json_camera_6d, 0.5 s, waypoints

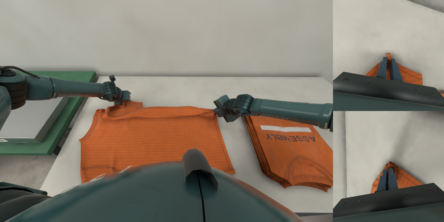R 251 0 692, -11 10 99, 54 84 -3, 4. L -240 -64 785, 0 10 99, 100 -2 0, 11. Base. Head 10 50. Camera 1378, 0 -64 -77
{"right": {"position": [0.251, 0.000, 0.692], "rotation": [0.833, -0.533, 0.146, 0.542, 0.840, -0.028], "gripper": 0.004}, "left": {"position": [-0.240, -0.064, 0.785], "rotation": [-0.015, -0.995, 0.101, 1.000, -0.015, -0.003], "gripper": 0.011}, "base": [0.000, 0.000, 0.000], "head": [0.176, 0.873]}

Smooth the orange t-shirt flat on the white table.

{"right": {"position": [0.250, -0.010, 0.690], "rotation": [0.833, -0.533, 0.146, 0.542, 0.840, -0.029], "gripper": 0.001}, "left": {"position": [-0.238, -0.072, 0.778], "rotation": [-0.014, -0.997, 0.080, 1.000, -0.014, -0.005], "gripper": 0.005}, "base": [0.000, 0.000, 0.000], "head": [0.176, 0.872]}
